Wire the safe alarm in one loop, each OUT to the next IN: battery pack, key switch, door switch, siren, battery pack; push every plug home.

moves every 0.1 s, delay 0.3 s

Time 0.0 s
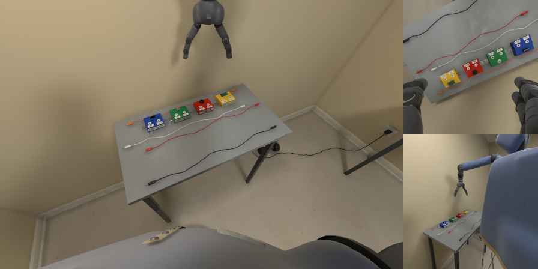C553 R503580415500600500400500505152t500408677i515590678m485590678e583469341

R499499499
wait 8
Rt500501500i500499500m500499500
R500498500t500509500i500491500m500491500
Rt500512500i500488500m500488500
R500499500t500511499i500489499m500489499
Rt500508499i500490499m500490499
Rt500506500i500489500m500489500
Rt500506500i500488500m500488500
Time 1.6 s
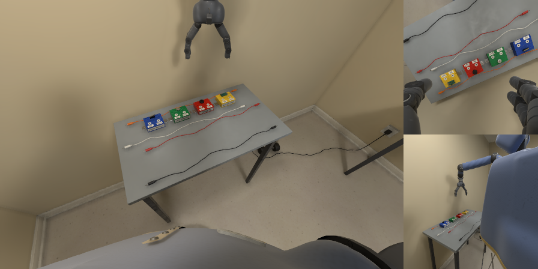C553 R503580415500600500400500505138t500419677i515579679m485579679e583469341

Rt500506500i500488500m500488500
Rt500507500i500488500m500488500
R498498498t500508500i500488500m500488500
R498497498t500509500i500488500m500488500
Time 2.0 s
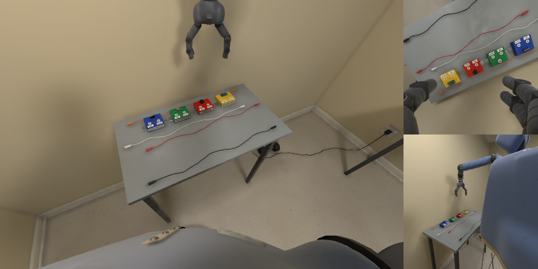C553 R503580415500600500400500505113t500428677i515564678m485564678e583469341

Rt500509500i500488497m500488497
Rt500509500i500488491m500488491
Rt500510500i500487485m500487485
Rt500510500i500488486m500488486
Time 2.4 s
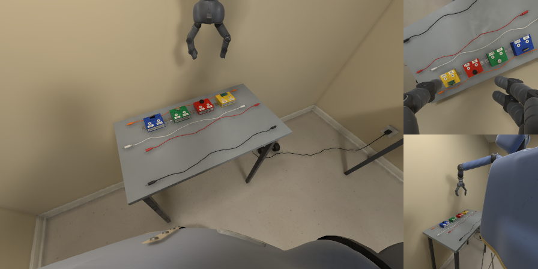C553 R503579415500600500400500505091t500437677i515551678m485551678e583469341

Rt500511494i500489491m500489491
Rt500512489i500490497m500490497
Rt500512484i500494499m500494499
Rt500512488i500495500m500495500
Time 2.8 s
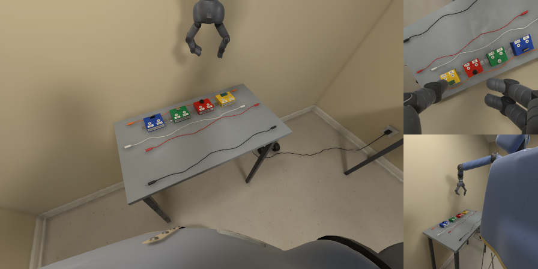C553 R503579415500600500400500505061t500450677i515533662m485533662e583469341

Rt500509493i500495500m500495500
Rt500507498i500495500m500495500
Rt500505500e499500504
R498500499t500505500e500498505
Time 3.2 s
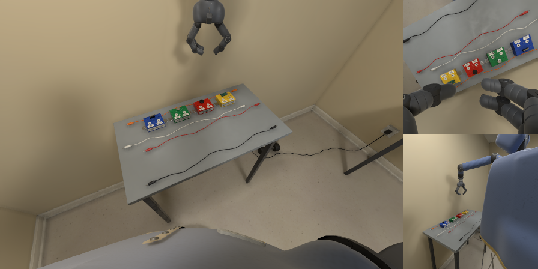C553 R503579415500600500400500505036t500466660i515525660m485525660e583469341

Rt500503500e500497506
R499500498t500506497i500496498m500496498e501498506
Rt500504500i500500499m500500499e501497506
Rt500504499i500497499m500497499e501497507
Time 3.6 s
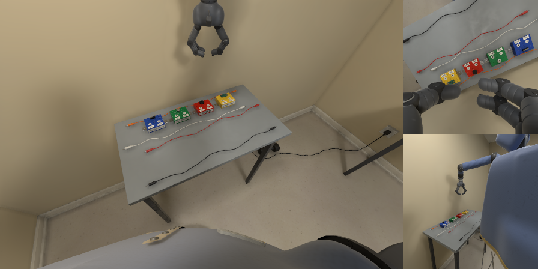C553 R503583415500600500400500505025t500473659i515521660m485521660e583470342

Rt500507497i500495498m500495498e501496507
Rt500500501i500502501m500502501e501495508
Re500494508
Rt500497502i500504502m500504502e500493508
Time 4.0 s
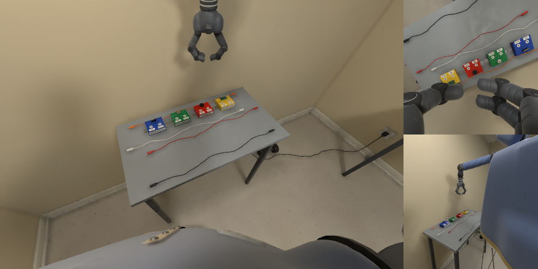C553 R503588415500600500400500505018t500478658i515519659m485519659e583473343

Re501494509
Re501493509
Re500493509
Re500493509
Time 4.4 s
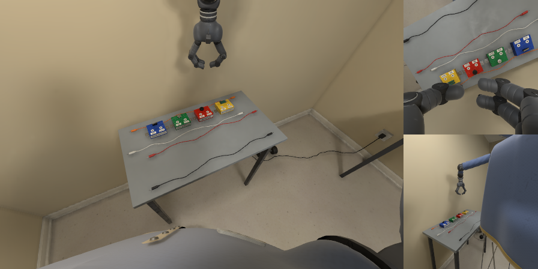C553 R503596415500600500400500505020t500478659i515521660m485521660e584477345

Re500493508
Re500494508
Re500494508
Re500494508
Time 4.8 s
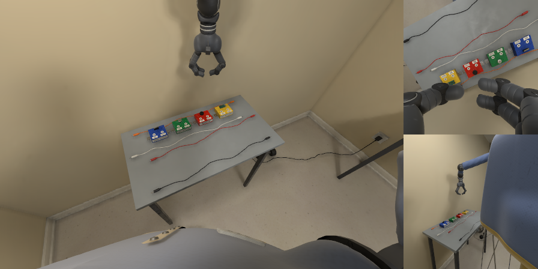C553 R503605415500600500400500505020t500478658i515521660m485521660e584483349

Re500494508
Re499494508
Re499494507
Re499495507
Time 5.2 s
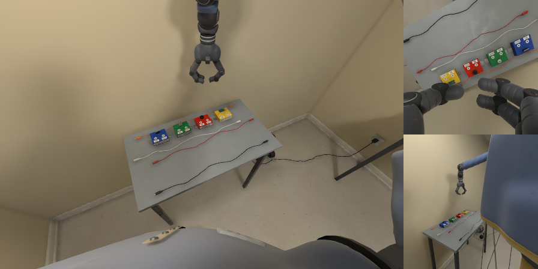C553 R503614415500600500400500505020t500478658i515521660m485521660e584488351

Re499495507
Re499494507
R498498499e499494507
Re498494507
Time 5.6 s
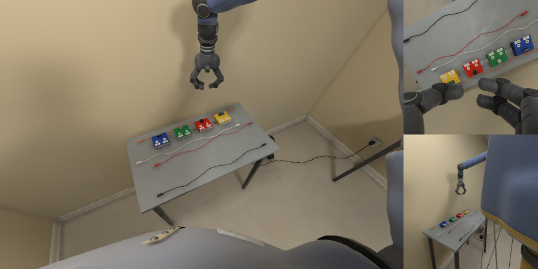C553 R503623415500600499400500505020t500478658i515521660m485521660e584493354

Re498495506
R499498499e499497504
Re500499504
hold
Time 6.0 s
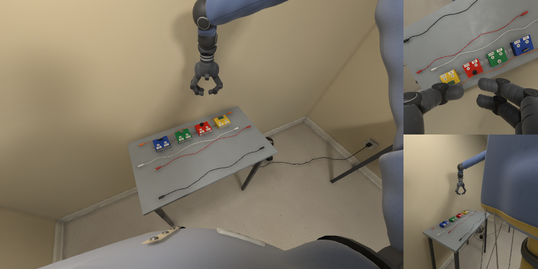C553 R503632415500600500400500505020t500478658i515521660m485521660e583499356

R499497499e499499503
Re499499502
hold
hold
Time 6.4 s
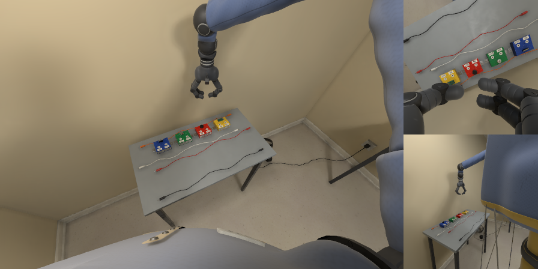C553 R503637415500600500400500505020t500478658i515521660m485521660e583501357

hold
hold
hold
B500500501
B497501509
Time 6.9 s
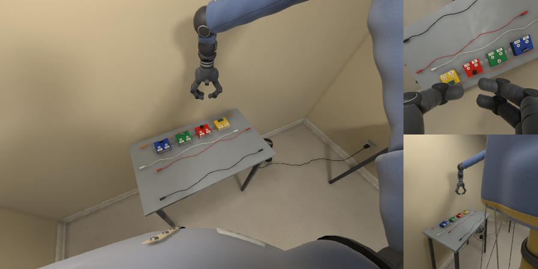C553 R503638415500600500400500505020t500478658i515521660m485521660e583501358

B491502523
B485503537
B481503550
B477504561
B474505568
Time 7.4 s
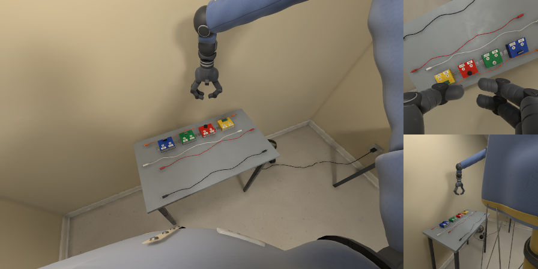C554 R502638414499600500400499505020t500478658i515521660m485521660e584501356

B472505572
B472504573
B473504570
B476505563
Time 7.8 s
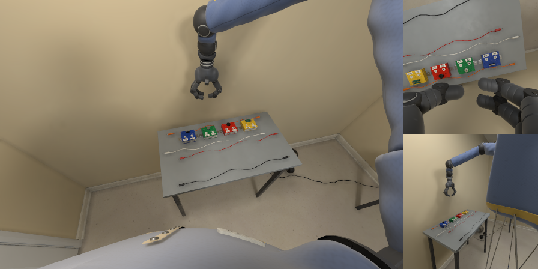C553 R503638414500600500400500505020t500478658i515521660m485521660e587501356

B480504553
B485503540
B490502527
hold
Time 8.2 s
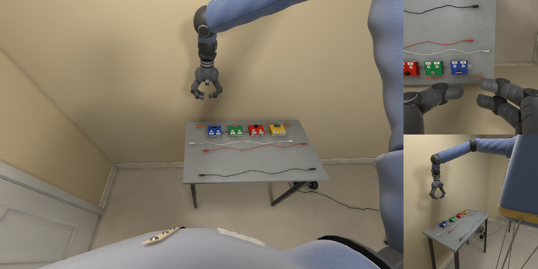C553 R504637415500600500400500505020t500478658i515521660m485521660e584501358

hold
hold
hold
hold
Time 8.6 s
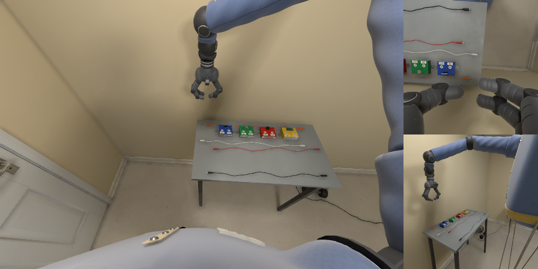C553 R504638415500600500400500505020t500478658i515521660m485521660e583501358

hold
hold
hold
hold
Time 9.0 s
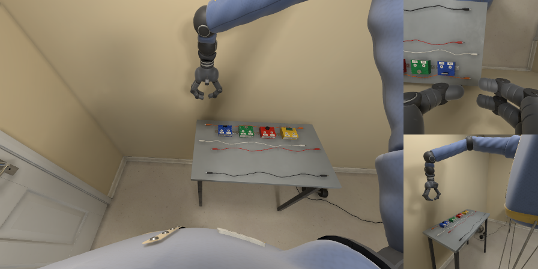C553 R503638414500600500400500505020t500478658i515521660m485521660e583501357

R508503499499504500500
R518507500498508500500
R529511500497511500500
R536514500497514501500e527515498
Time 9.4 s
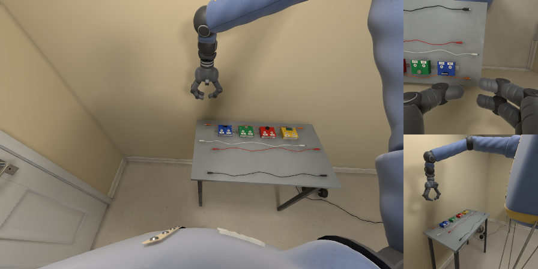C553 R504638415500600499400500508020t500478658i515521660m485521660e584502358

R545517501496517501500
R551518501496518501500
R554520501496519501500
R555520501497519501500e541522490
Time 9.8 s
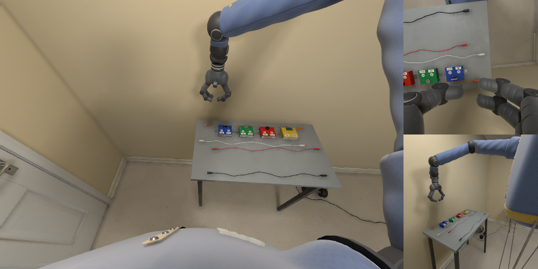C553 R517644415498600495403500524020t500478658i515521660m485521660e592506357

R555519501498518501500e540521488
R555518501499518501500e545532486
R555518502499517501500e545535484
R556518502499517501500e537527484
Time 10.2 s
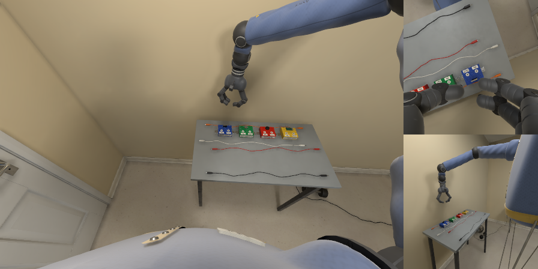C553 R541653416494599491414500551020t500478658i515521660m485521660e610515353

R556518502500516500500e533520483
R555517502500515499500e530518483
R555517501500515499500e528517483
R555517502501515499500e526516483
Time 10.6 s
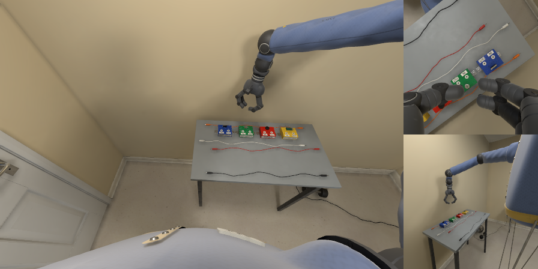C553 R565661418490599491430500571020t500478658i515521660m485521660e629526346

R556517503501515498500
R556517503501514498500e523526484
R555517502502513498500e523528483
R555517502502513497500e516522487
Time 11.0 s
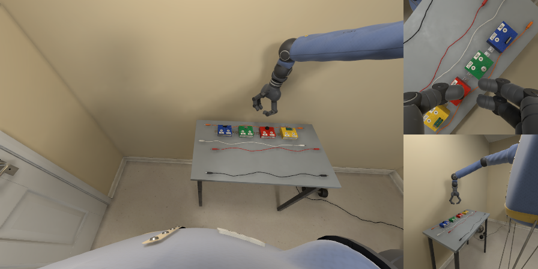C553 R592670420489599494450500586020t500478658i515521660m485521660e644534337

R555516503501512496500e510516492
R555517503501511496500e509516493
R554516504502511495500e507513495
R554519503502511495500e504516497
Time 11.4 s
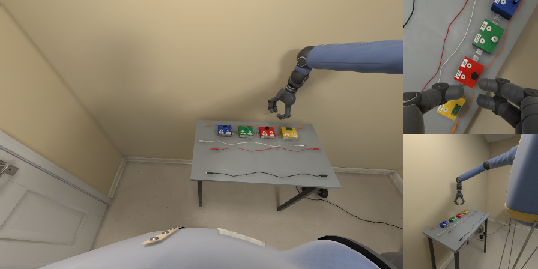C553 R614677421491600497465500594020t500478658i515521660m485521660e651541331

R553518505502511495500e500516501
R553520504501510494500
R552520506501509493500e494529506
R551524506501508493500e492536505
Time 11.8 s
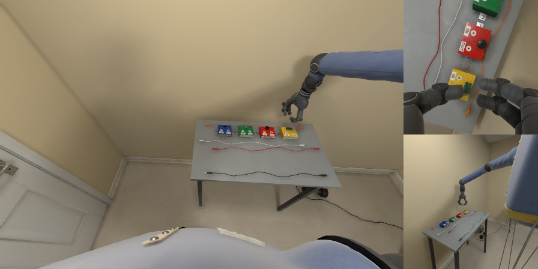C553 R638686424497600499481500598020t500478658i515521660m485521660e655546328

R548526505501507494500e487532511
R542527506501506494500
R532526507501505494500
R521525506501503495500
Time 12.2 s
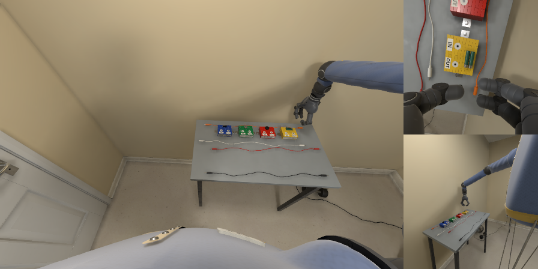C553 R662696426505600500495501600020t500478658i515521660m485521660e654556329

R511521505
R504516503501501498500
R500508500
hold
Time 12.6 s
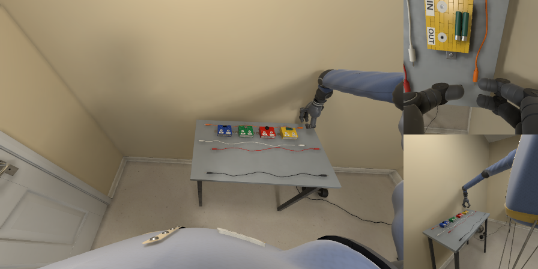C553 R675708429511599499501501600020t500478658i515521660m485521660e647567334

hold
hold
hold
R498498500
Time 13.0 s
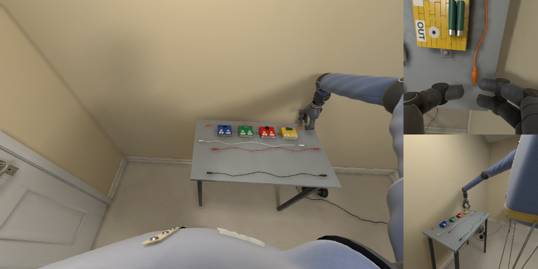C553 R676712430512599500502500600020t500478658i515521660m485521660e644571335

hold
R498497499
hold
hold
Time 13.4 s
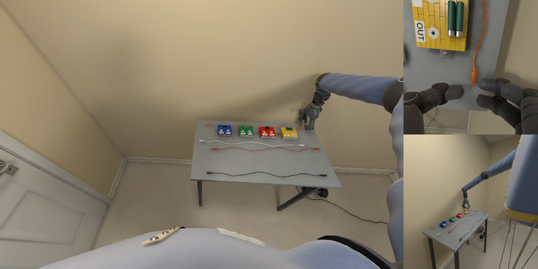C553 R676712430512599500502500600020t500478658i515521660m485521660e644572335

hold
R493502500
R488506501500501500500
R489512500500502499500
R494516499
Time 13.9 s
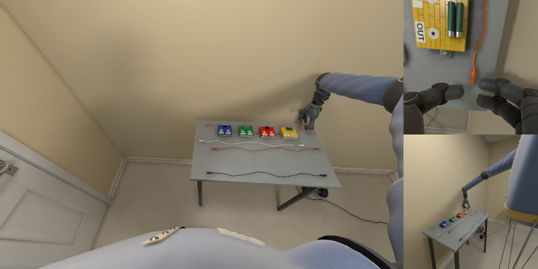C553 R676712430512599500502500600020t500478658i515521660m485521660e644571335

R496516499
R497513499500500500500
R498509498
R499505498
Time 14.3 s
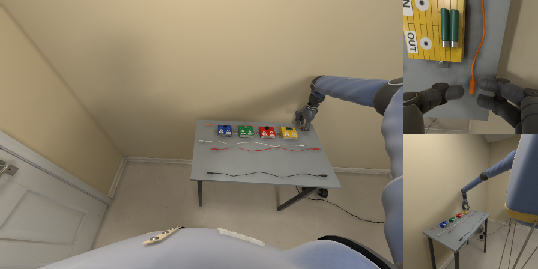C553 R672717431513599499504500600020t500478658i515521660m485521660e641576337

R499502498
hold
hold
hold
